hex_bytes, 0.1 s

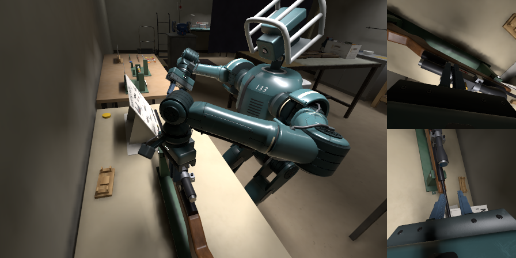R -67 333 707, -31 69 -66, -77 -59 -25, 30. L -24 393 361, -1 100 0, -55 -1 83, 6. Base. Camera 629, 4 55 83, 100 -7 0

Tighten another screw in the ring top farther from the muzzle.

800800800800800800BA17FC80D7F37F9803AADFF2800800800
